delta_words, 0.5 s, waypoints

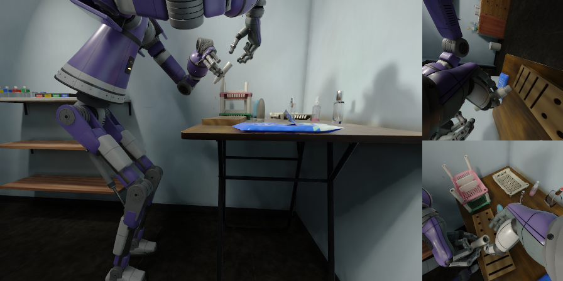R 100 -211 791, -62 76 20, 69 41 60, 42, tips 15 18 124, 24 75 125, 7 75 125, -10 40 66. L 36 -147 811, 61 74 -29, 39 4 92, 17, tips 15 -29 125, 23 -61 125, 6 -61 125, -10 -43 55. Base. Camera 806, 0 16 99, 100 0 0

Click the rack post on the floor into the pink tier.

R left 4 down 10 away 2 tipaway 1 tipleft 2 close 7t501505500i499497500m500497500r500500500 L near 1 tipaway 0 close 15t502482495i499508497m500508497r500500500 B500500500
